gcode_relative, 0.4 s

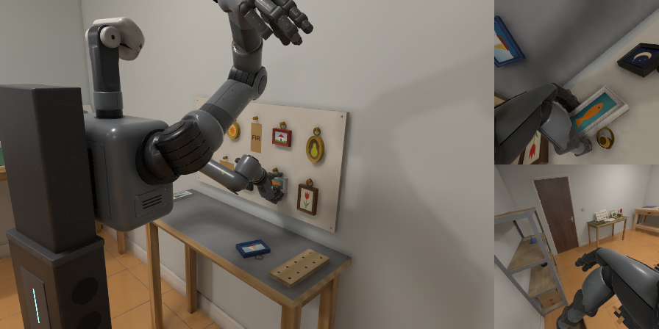R 87 -460 662, 45 -54 -71, -78 -63 -1, 96, tips 17 -10 123, 29 104 124, 6 104 124, -13 40 66. L 644 -158 189, 98 -19 -3, 2 -2 100, 64, tips 17 -6 124, 27 -87 125, 6 -87 124, -14 -43 57. Base. Camera -431 -726 596, 80 54 -26, 56 -83 2

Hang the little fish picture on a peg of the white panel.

T2 G91 G1 X0.0 Y0.0 Z0.0 A0.0 B0.0 C0.0 S84.3
T2 M100 (thumb) 0.0 5.2 -0.4
T2 M100 (index) 0.1 -2.6 0.0
T2 M100 (middle) 0.0 -2.8 0.0
T2 M100 (ring) 0.2 1.8 5.7
